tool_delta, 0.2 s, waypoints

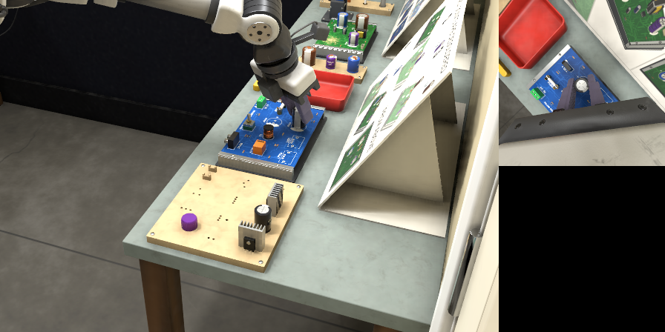R 92 558 949, 33 90 28, 64 0 -77, 23. Base. Camera 612, 0 58 81, 100 -1 0

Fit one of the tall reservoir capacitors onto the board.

R495500510500499500477 B500500500
